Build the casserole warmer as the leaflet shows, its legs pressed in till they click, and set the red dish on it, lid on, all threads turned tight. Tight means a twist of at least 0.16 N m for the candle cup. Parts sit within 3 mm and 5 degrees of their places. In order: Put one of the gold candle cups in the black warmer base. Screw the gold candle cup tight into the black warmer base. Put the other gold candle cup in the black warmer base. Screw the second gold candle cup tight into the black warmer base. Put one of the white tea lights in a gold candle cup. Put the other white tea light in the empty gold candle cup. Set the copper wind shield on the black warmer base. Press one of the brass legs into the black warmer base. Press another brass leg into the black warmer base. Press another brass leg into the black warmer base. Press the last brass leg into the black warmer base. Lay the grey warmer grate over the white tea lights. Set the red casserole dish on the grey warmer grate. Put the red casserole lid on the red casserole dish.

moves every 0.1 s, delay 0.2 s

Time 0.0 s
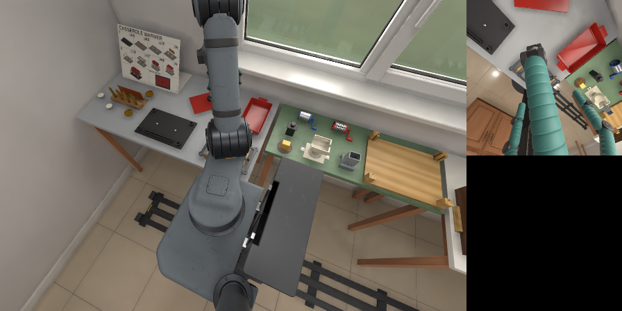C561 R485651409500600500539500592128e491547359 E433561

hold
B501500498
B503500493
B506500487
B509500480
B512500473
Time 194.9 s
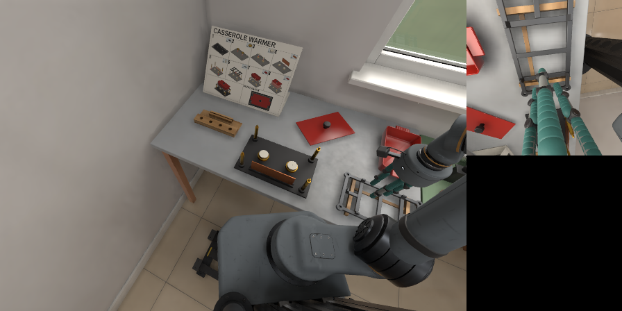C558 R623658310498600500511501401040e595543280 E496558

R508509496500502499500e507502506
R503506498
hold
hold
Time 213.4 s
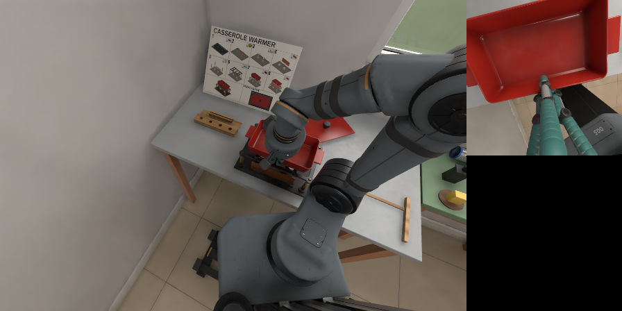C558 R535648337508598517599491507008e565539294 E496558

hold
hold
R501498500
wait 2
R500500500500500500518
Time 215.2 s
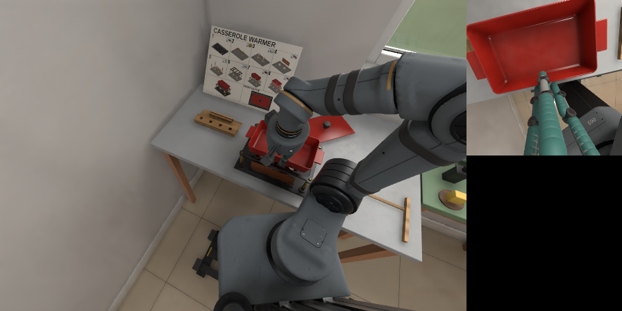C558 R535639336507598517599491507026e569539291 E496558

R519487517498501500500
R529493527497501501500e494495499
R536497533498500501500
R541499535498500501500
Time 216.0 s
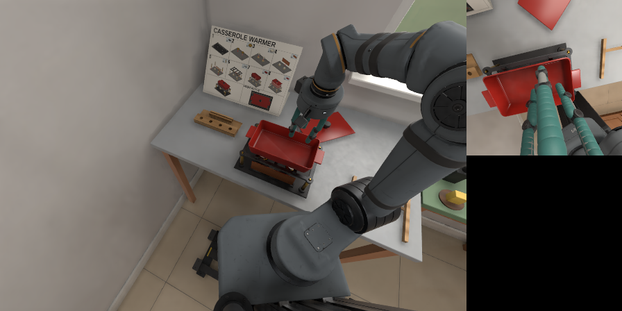C558 R560631358505599510600495508050e570540296 E496558

R540503537499500500500
R540507536499500500500
R538513535499500500500e516518537
R537520534499500500500
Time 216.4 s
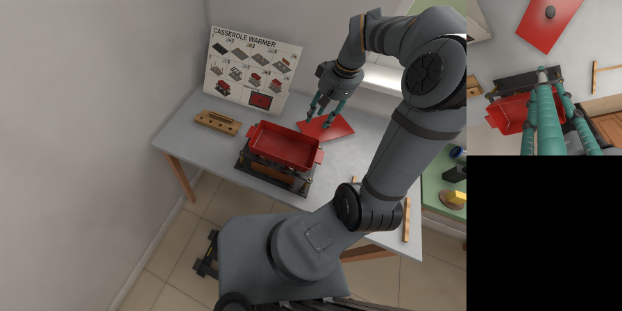C558 R575632372503600507600497508050e572542307 E496558

R534528531499500500500
R531533530499500500500
R529536528499500500500
R527536526499500500500
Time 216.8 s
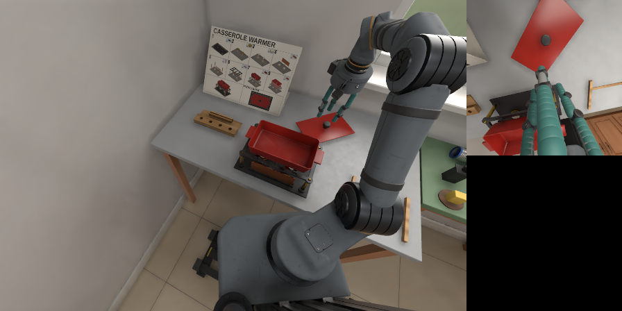C558 R590642386501600503600499508050e579552325 E496558

R523533522500500500500
R518527518500500500500
R511519511
R505514506
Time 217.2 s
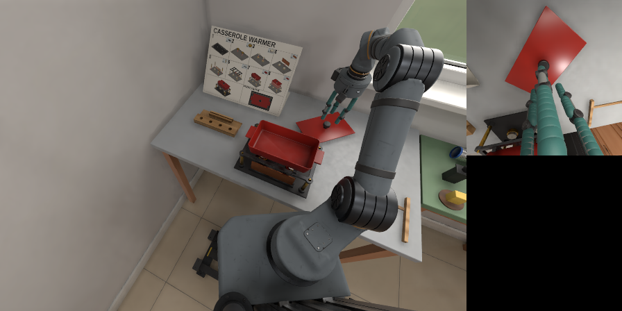C558 R603658397500600500600500508050e587567342 E496558

hold
hold
R499500500
hold
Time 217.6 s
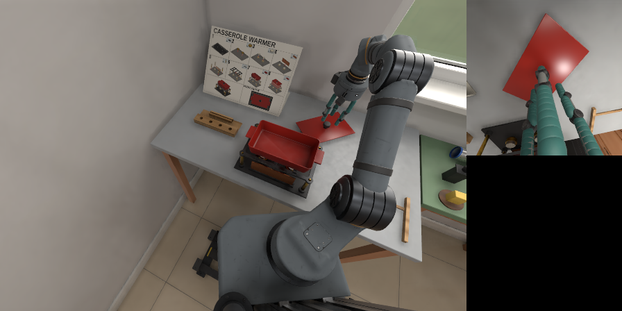C558 R604661398500600500600500508050e588569344 E496558

R500501500
R500506500
R500512500
R500519501
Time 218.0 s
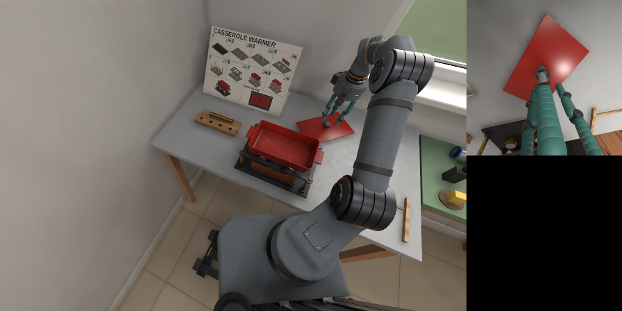C558 R604662398500600500600500508050e588570344 E496558

R500523502
R500520501
R500512500500500500460
R500506500500500500460
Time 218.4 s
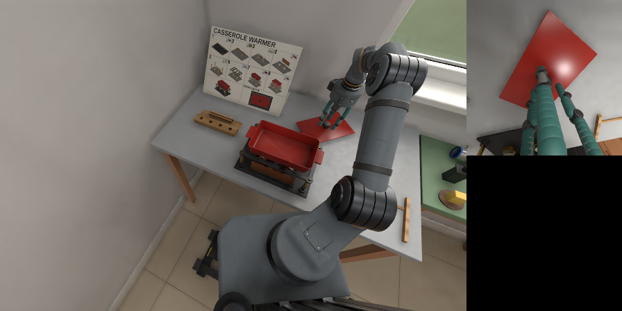C558 R604670398500600500600500508050e589573346 E496558

R500502500500500500460
R500500500500500500460
R500500500500500500464
hold
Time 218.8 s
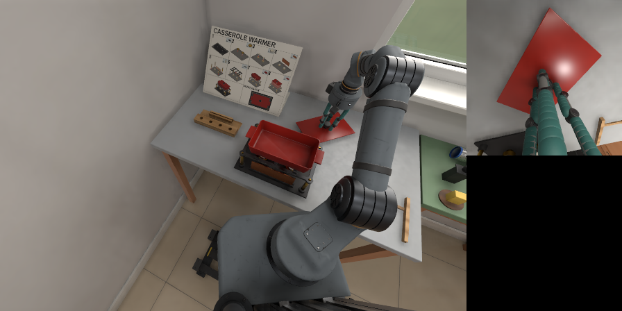C558 R604673398500600500600500508031e589574347 E496558

hold
hold
hold
R499493500
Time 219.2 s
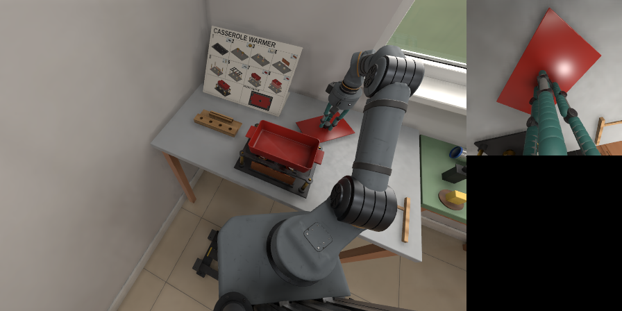C558 R604673399500600500600500508030e589574347 E496558

R498484498500501500500
R493470494500505500500
R487459489500509500500
R483453487500511500500
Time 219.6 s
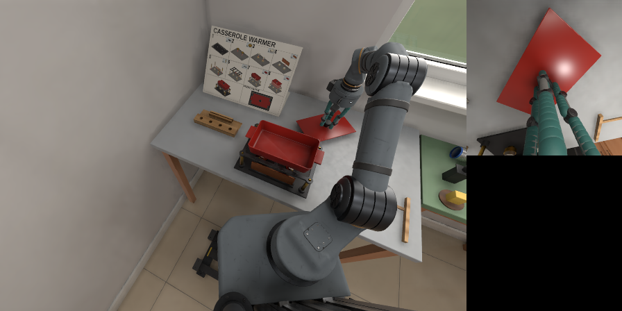C558 R602666397500600500600500505030e588570344 E496558

R480451485500512501500e489475478
R479451485499512501500
R479452483499512500500
R474457481499513500500
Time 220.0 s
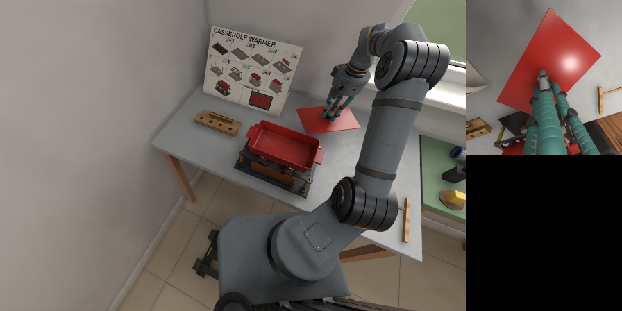C558 R595645391500600500599500487030e582558335 E496558

R469463477499514500500
R465473472499514500500
R460484469500513501500
R457492467499513501500
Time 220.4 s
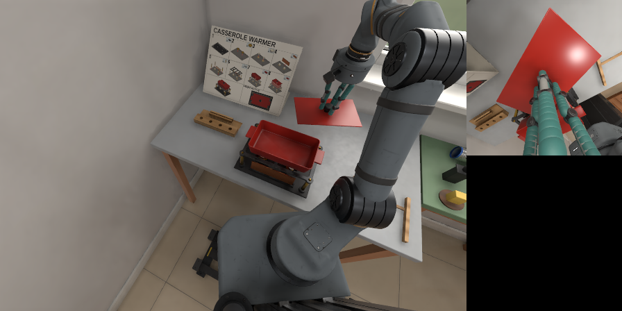C558 R582630381501600500594499467030e575548323 E496558

R457496467499513501500
R457499468499512501500
R459499468499511501500
R465499472499510501500
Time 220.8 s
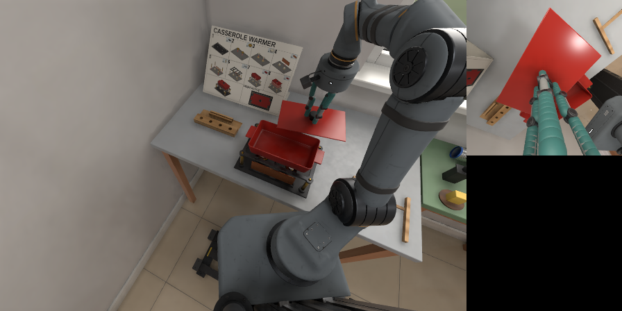C558 R566628369500600501587500451030e570543312 E496558

R472499478499508501500
R482501486499505501500
R490503493499502500500
R496503497499501500500
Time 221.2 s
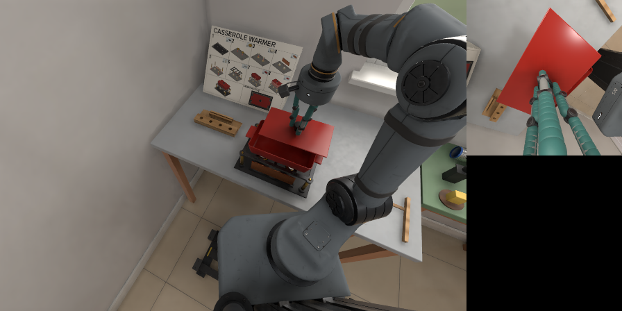C558 R551628357500600501579500439030e566540301 E496558

R499502500
hold
hold
hold
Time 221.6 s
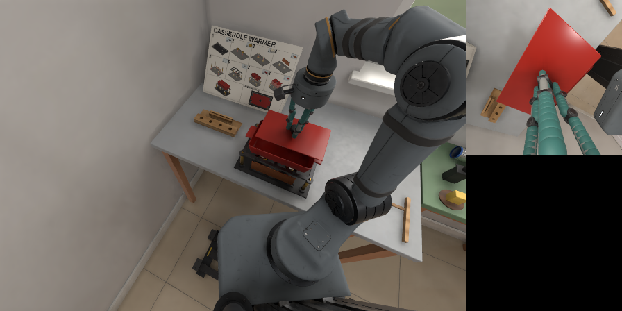C558 R550630357500600500578500438030e566540302 E496558

R494500495
R488502491
R484503488
R484504489500500501500
R489506493
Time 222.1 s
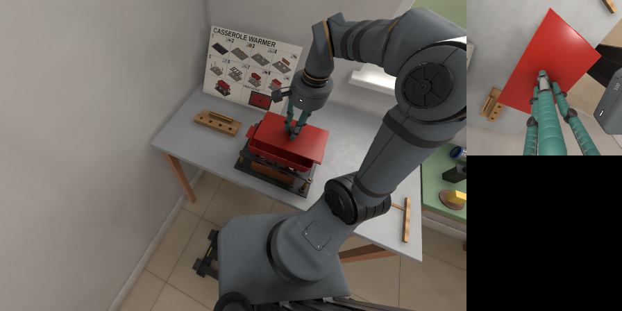C558 R548631355500600500578500438030e565540301 E496558

R496507497
R499506499
R500504500
R500503499
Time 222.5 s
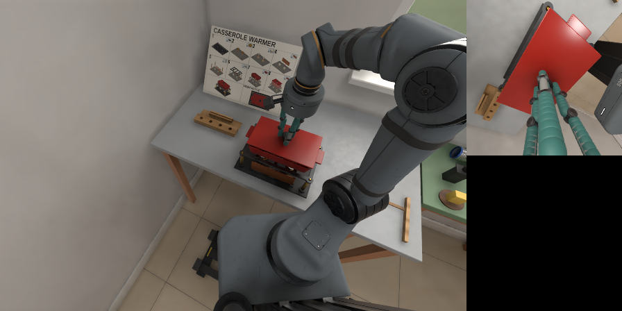C558 R543634352499600500578501438030e564539300 E496558

R500503500
hold
R500500500
hold
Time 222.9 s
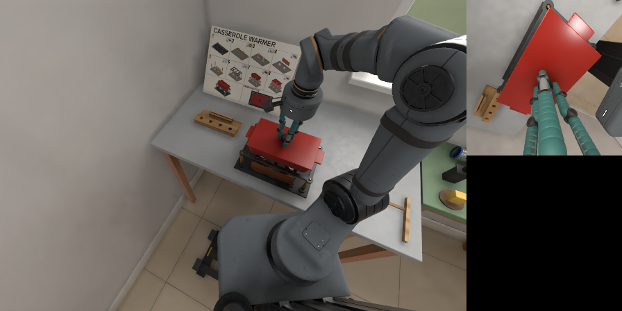C558 R543636352500600500578500438030e564540301 E496558

hold
R500500499500500500522
hold
R500500500
hold
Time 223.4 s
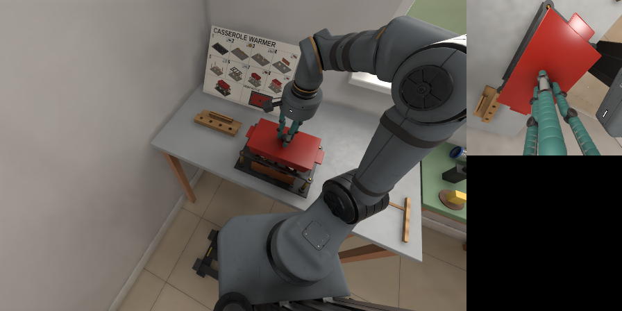C558 R543636352500600500578500438032e564540301 E496558

hold
hold
hold
hold
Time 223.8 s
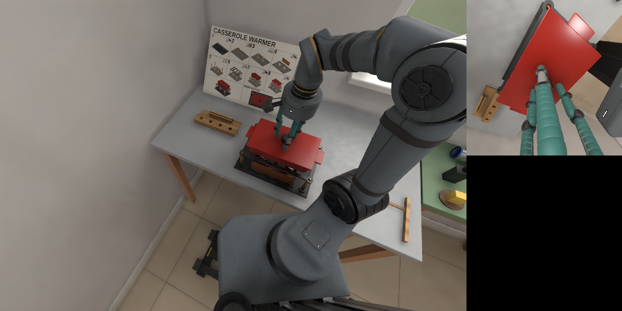C558 R543636352500600500578500438052e564540301 E496558

R500494500
R500487500
R500479500
R500471500500500500512
R500464500
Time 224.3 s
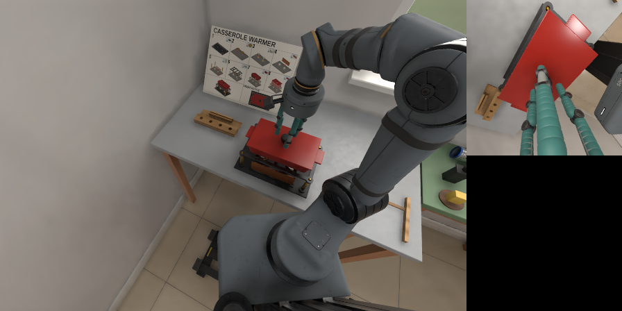C558 R543632352499600500578501438053e564539300 E496558

R500461500
R500465500
R499472500
R500481500
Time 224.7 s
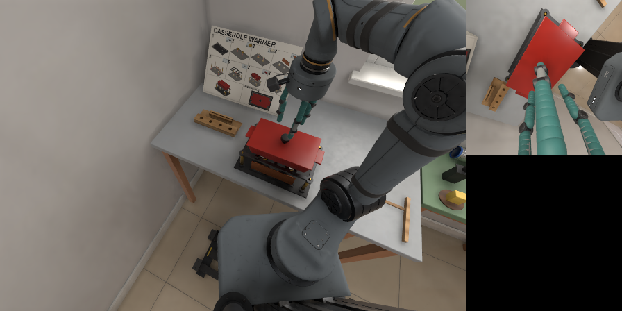C558 R543614352499600501578501438065e565539296 E496558

R500489500
R500495500
hold
hold
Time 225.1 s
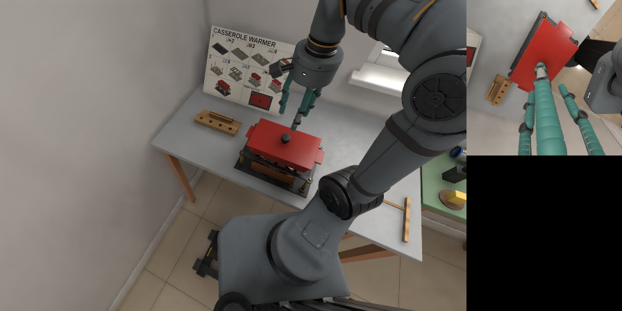C558 R543608352499600500578501438064e565539296 E496558

hold
hold
hold
hold
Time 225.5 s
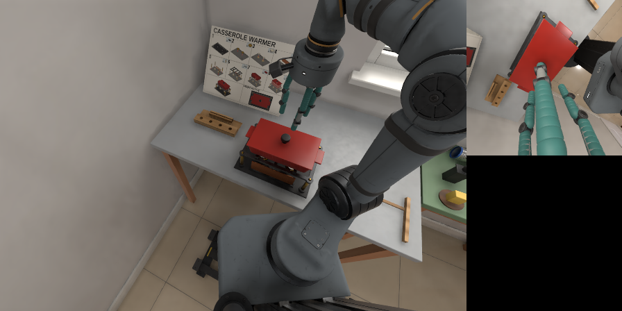C558 R543608352500600500578500438065e565539296 E496558

hold
hold
hold
hold
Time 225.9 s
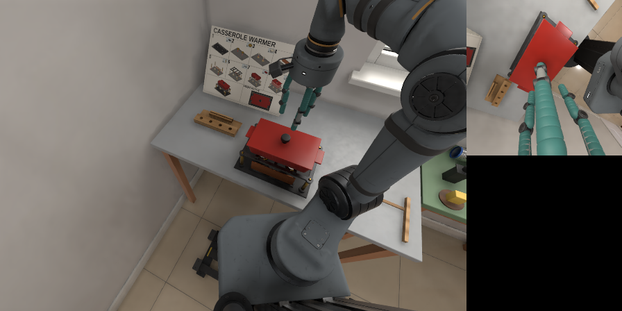C558 R543608352500600500578500438065e565539297 E496558

done
